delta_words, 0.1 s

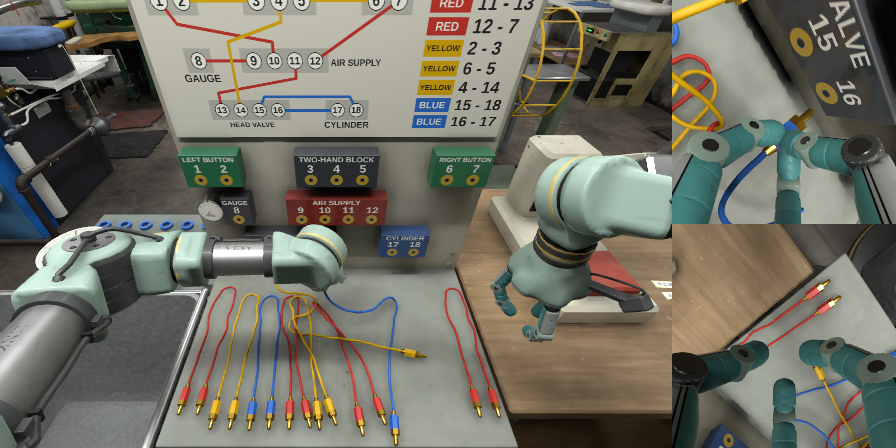R 291 434 291, 12 99 5, -93 13 -34, 27, tips 0 -21 146, 19 11 147, -18 11 146. L -29 539 477, 1 80 60, 0 -60 80, 2, tips 0 5 142, 11 -2 145, -11 -2 145. Base. Head 0 40. Camera 1531, 0 65 76, 100 0 0

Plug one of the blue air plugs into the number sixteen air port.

R right 0 open 1t500500501i500500500m500500500 L down 1 away 15 ccw 3 close 2t500495497i482506489m519507489 B500500500
